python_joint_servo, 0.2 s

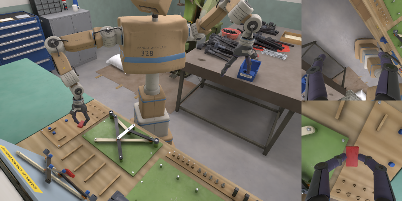R joints 62 86 -100 112 -50 -21 -132, 245 -506 67, 12 -7 -99, -47 -88 1, 24, tips 0 -20 145, 0 21 146. L joints 142 14 -146 70 -75 59 -142, 446 308 445, 0 0 -100, 0 -100 0, 126, tips 0 75 146, 0 -74 147. Torso joints 607. Base. Camera 1147 -311 900, -76 20 -61, 24 97 3
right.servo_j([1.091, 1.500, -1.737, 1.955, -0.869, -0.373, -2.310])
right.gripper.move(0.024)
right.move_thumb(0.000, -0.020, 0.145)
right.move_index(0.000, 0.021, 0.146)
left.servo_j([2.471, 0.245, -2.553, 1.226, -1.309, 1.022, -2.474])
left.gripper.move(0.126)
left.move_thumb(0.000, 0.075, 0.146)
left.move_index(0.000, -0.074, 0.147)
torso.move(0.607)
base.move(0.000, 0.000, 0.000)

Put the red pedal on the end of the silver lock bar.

right.servo_j([1.220, 1.421, -1.856, 2.046, -0.912, -0.431, -2.322])
right.gripper.move(0.009)
right.move_thumb(0.000, 0.001, 0.136)
right.move_index(0.000, -0.010, 0.132)
left.servo_j([2.471, 0.246, -2.551, 1.227, -1.310, 1.020, -2.473])
